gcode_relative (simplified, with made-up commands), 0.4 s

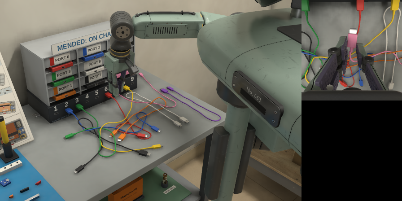R 686 217 109, 21 2 -98, 36 -93 6, 16. Base. Camera -392 490 737, 80 -29 -52, -33 -94 2

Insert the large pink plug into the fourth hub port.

G91 G1 X12.2 Y60.3 Z-43.9 A-0.8 B-0.8 C1.3 S0.3
